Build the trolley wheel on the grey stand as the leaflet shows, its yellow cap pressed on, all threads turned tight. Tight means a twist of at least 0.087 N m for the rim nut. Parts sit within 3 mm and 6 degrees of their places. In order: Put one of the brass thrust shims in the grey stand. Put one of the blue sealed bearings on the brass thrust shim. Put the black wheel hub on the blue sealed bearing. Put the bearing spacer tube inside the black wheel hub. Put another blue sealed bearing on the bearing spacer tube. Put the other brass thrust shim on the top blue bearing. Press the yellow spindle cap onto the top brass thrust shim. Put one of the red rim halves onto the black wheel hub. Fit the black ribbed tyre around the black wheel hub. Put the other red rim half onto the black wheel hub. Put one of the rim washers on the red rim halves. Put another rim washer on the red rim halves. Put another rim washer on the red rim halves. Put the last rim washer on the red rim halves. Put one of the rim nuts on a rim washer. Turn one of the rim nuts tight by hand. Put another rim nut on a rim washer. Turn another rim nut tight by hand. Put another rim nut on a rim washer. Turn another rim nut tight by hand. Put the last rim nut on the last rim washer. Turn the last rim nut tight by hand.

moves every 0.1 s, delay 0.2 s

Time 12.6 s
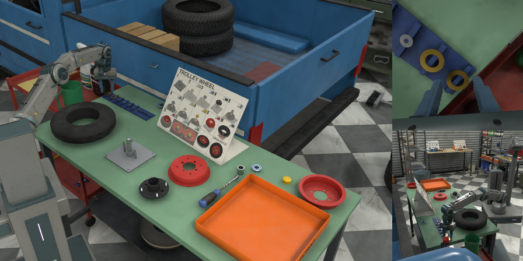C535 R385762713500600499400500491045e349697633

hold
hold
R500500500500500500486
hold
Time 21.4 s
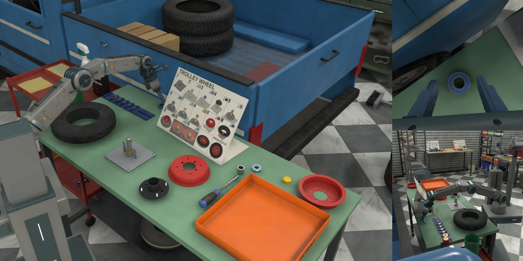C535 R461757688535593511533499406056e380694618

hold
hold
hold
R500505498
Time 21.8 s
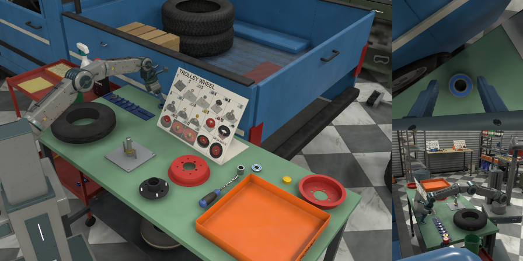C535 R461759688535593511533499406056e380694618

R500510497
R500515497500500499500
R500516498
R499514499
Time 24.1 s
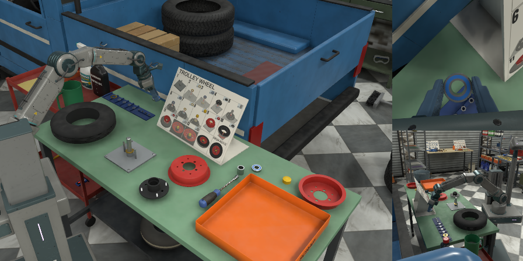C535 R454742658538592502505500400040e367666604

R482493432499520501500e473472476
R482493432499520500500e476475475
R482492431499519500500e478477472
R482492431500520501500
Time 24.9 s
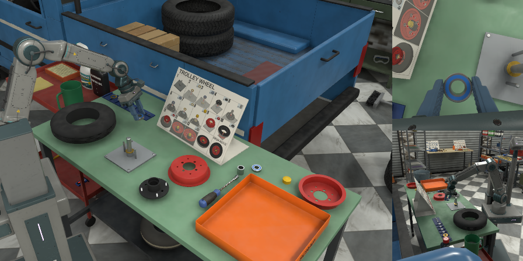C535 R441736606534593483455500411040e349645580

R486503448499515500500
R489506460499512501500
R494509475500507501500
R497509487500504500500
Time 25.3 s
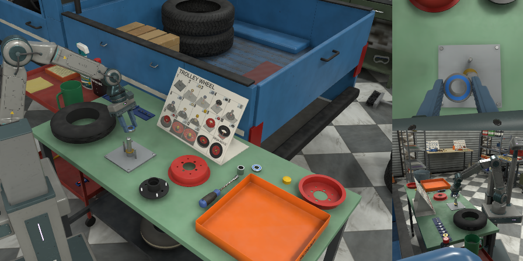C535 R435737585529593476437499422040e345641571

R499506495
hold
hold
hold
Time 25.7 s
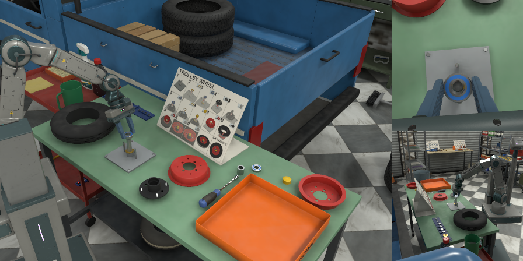C535 R434739581528593475435499424040e345641571

hold
R499503501
R499507501499500500500
R499510501
R500511500
R500518500
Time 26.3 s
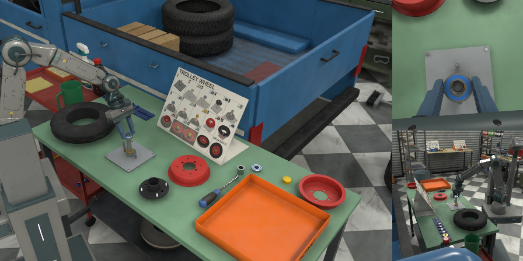C535 R434741581528592474435499424040e346642572

R500527500
R500532500
R500529500
R500521500
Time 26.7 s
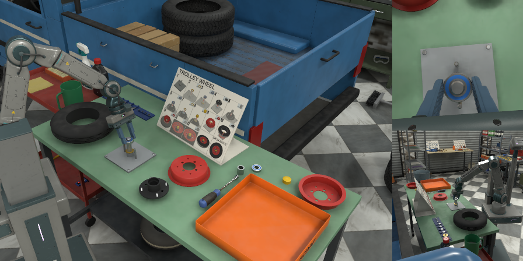C535 R434750581528592474435498424040e349644578

R500514500
hold
hold
R499500500
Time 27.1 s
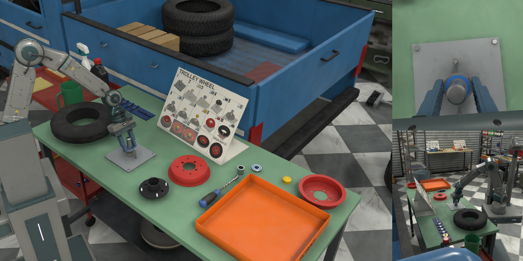C535 R434758581528592474435499424040e352646582

hold
hold
R500500500500500500512
hold
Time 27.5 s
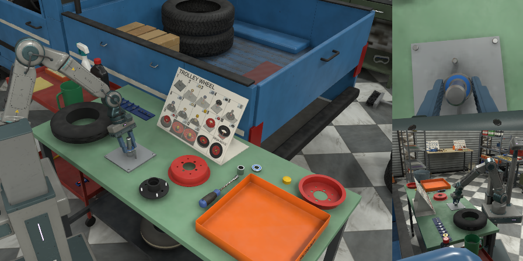C535 R434758581528592474435499424040e352646582

hold
hold
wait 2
R500492500
R500483500
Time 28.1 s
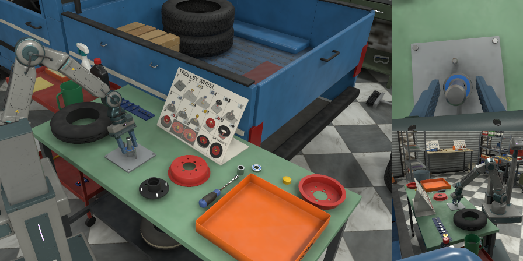C535 R434758581528592474435499424052e352646582

R500472500
R500466499
R502463496501501501500
R505464489502503502518
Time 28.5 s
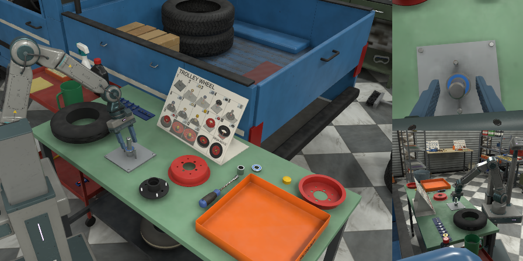C535 R434748581528592474435499424052e348643576

R514472474503508504500
R522481458505512506500
R529493446508515507500
R531501442509516507500
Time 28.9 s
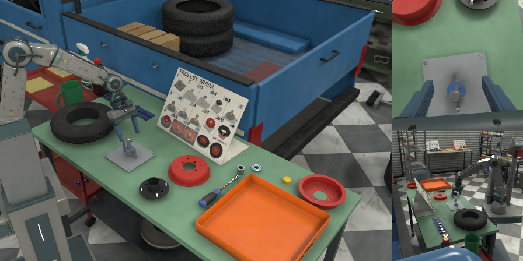C535 R440736569519595477426499433070e349642570

R531508441509516507500
R531511442510516506500
R531514443510516505500
R529515446510515504500
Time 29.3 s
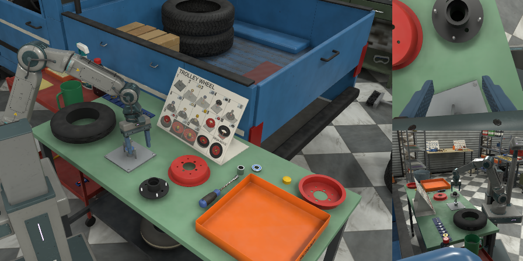C535 R451739548507599486414499449070e366647569

R524518456508512503500
R518518466506509502500
R511515480504506501500e523515492
R506512490
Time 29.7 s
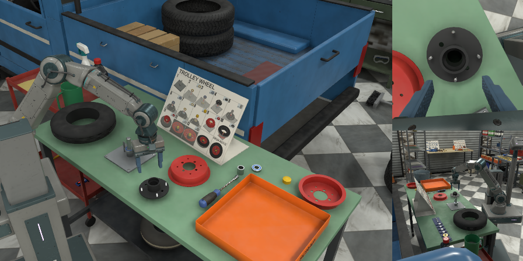C535 R462746530500600497406499465070e384656562

R502507497
R500503500500500500500
hold
hold
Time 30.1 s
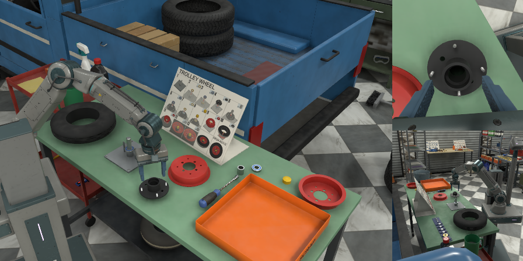C535 R463749527499600499405499467070e388659561

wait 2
R500505499
R500512499
R500518499
R500520500
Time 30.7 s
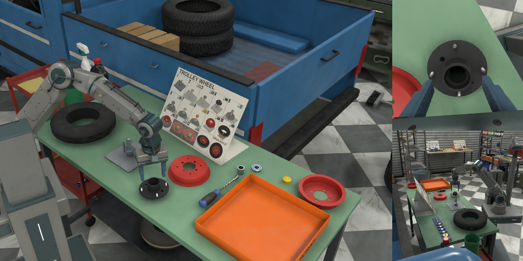C535 R463751527499600499406499467070e389660561

R500516500
R500511500
hold
hold
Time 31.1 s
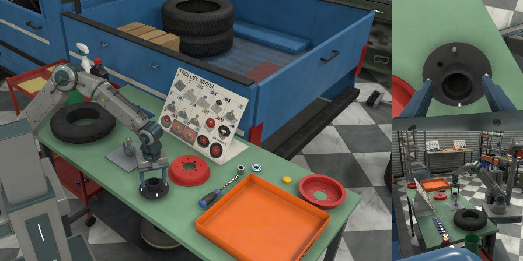C535 R463758527499600499406499467070e391662561

R500500500
R500500500500500500470
hold
hold
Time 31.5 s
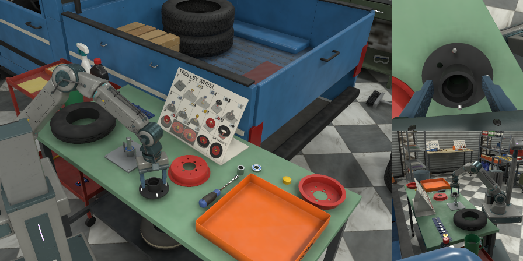C535 R463758527499600499405499467052e391662561

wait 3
R499492500
R499483502
R496466507500501499500
R492451515500502499500
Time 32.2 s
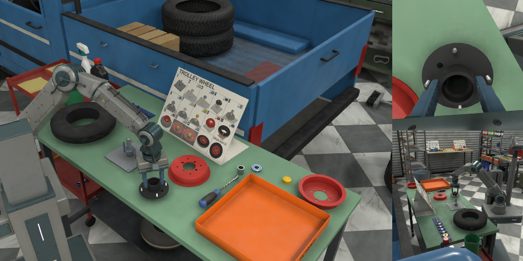C535 R463756527499600499405498467052e390661561

R484448529500504500500
R478454541500505500500
R472465552500507500500
R469472555501508500500
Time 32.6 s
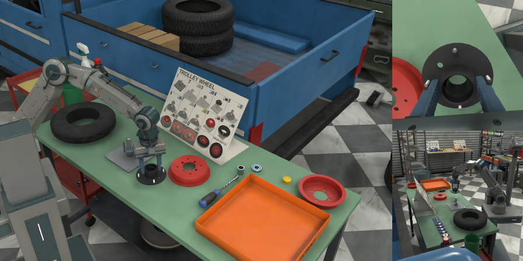C535 R458738538499600499404499472052e378652564

R468480558501508500500e460484512
R469485558500507500500e463486510
R469489558500507500500
R470492554500507500500
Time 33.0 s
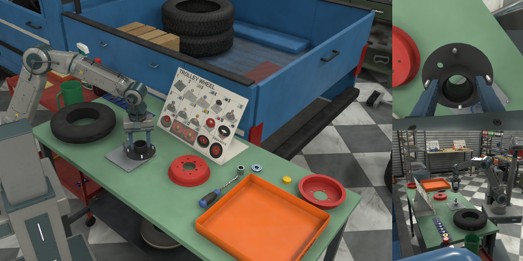C535 R445730560500600499401500483052e361645569

R474497545501506501500
R480501536501505501500
R488505522500503500500
R494506511
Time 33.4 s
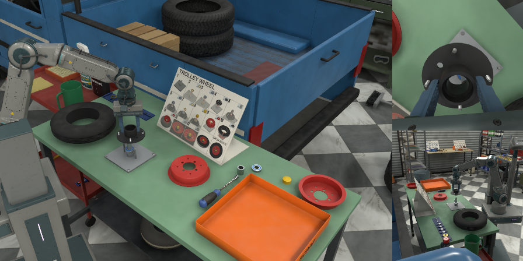C535 R435728578499600499400499491052e352642569

R498504504
hold
R500497500
hold
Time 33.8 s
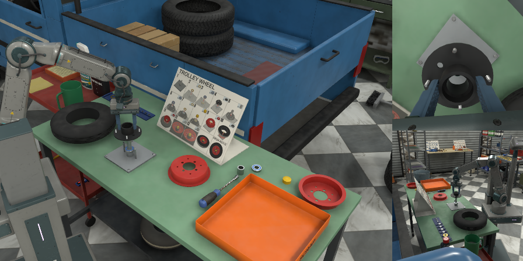C535 R433731582500600499400500493052e351642570

hold
hold
R500504500
R500512500
R499521499
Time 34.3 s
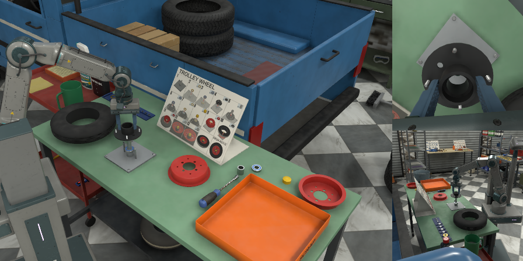C535 R433731582500600499400500492052e351642570

R499525499
R499524499500501501500
R500520500
R500513500
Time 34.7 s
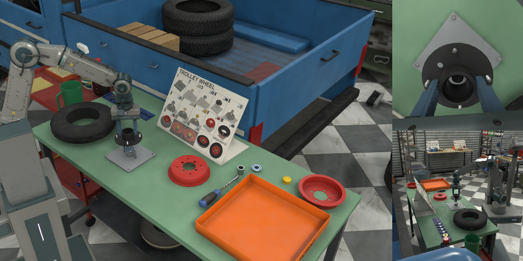C535 R433741582500600499400500493052e355644573

R499508499
R499505499
R500505500
R500505500
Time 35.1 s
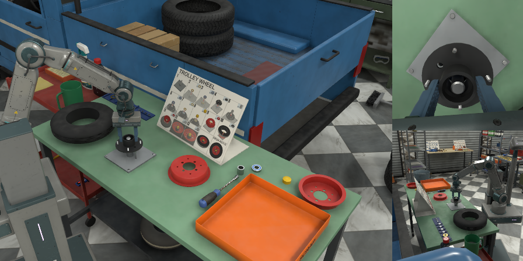C535 R433747582499600499400499493052e357645575

R500505500
R499502500
hold
hold
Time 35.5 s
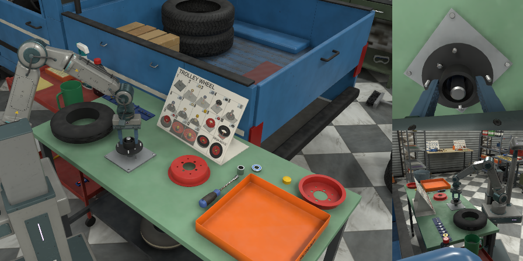C535 R433750582499600499400499493052e358646576

R499500500500500500510
hold
hold
hold
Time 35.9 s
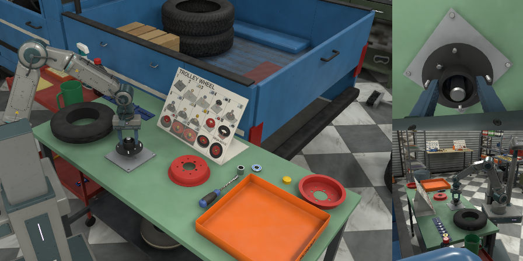C535 R433750582499600499400499493062e358646576

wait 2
R500493500
R500483500
R500472500
R500467500
R500472499
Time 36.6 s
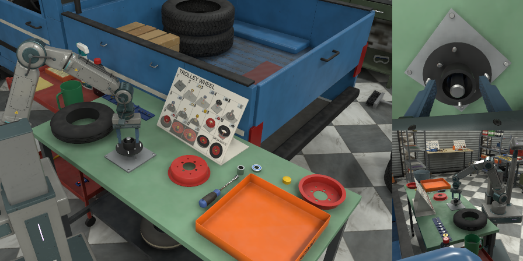C535 R433744582499600499400499493062e355644574

R500482500
R500492500
hold
hold
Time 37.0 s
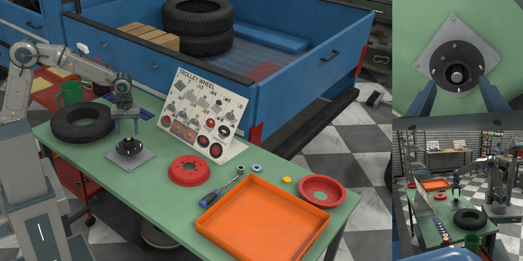C535 R433736582499600499400499493062e353643571

hold
B497500504
B486500516
B471499534
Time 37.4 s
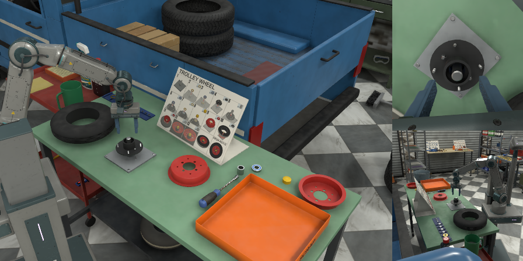C535 R433736582499600499400499493062e353643571

R501500499500499500500 B457498552
B447497564
R500500501 B441496570
B439496572
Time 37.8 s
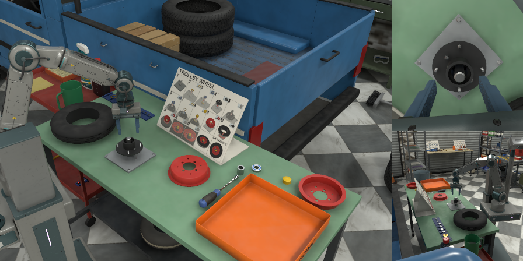C535 R435736581499600498402499480062e357643560

R500500500 B443496568
B451497557
B463498543
B477499525
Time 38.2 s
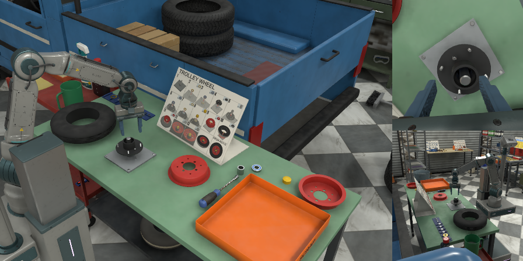C535 R438736581500600498409499460062e365643545

B490499511
R500500500 B492499513
R500500500 B486499529
B476498550
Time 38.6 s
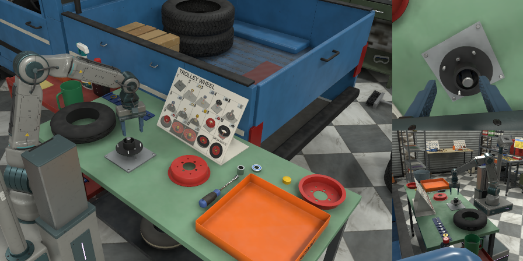C535 R438736581500600498411499455062e368643541

R500499500 B469498562
B466498567
B466498566
B469498561
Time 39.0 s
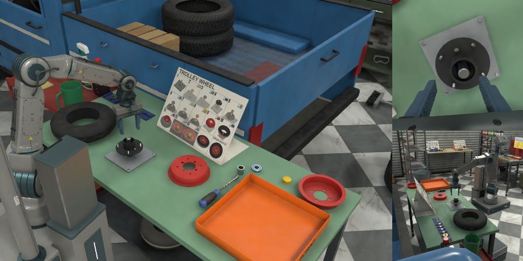C535 R434735585500600498418499442062e371643535

B475498550
B483499532
R500500500 B492499513
B491499493
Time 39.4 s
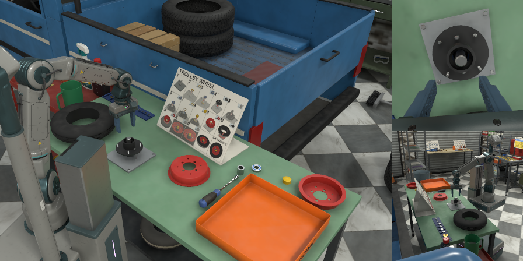C535 R430735589500600498428499431062e375643530

B480500476
R502500499500501500500 B464501458
B451502441
R502500499 B442503430
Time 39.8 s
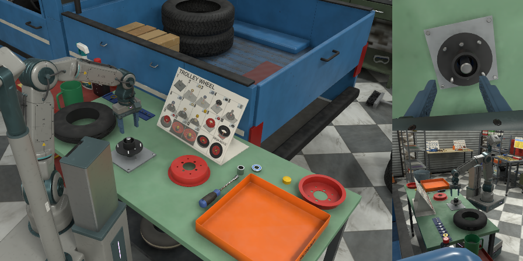C535 R442735584501600498424499435062e384643527

R501500499 B437504424
B437505423
B442504429
B451504441
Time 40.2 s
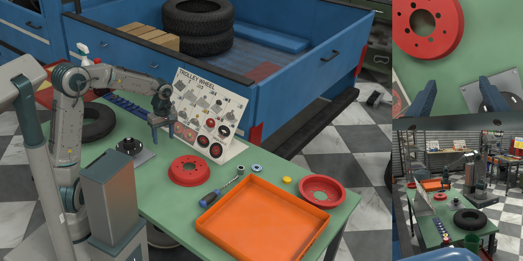C535 R487736558500600498412499453062e414643517

B463502457
B478502474
R498500502
R497500503
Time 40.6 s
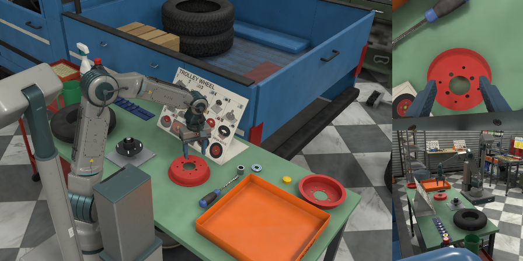C535 R506735541499600499407499463062e432643508

hold
hold
hold
hold
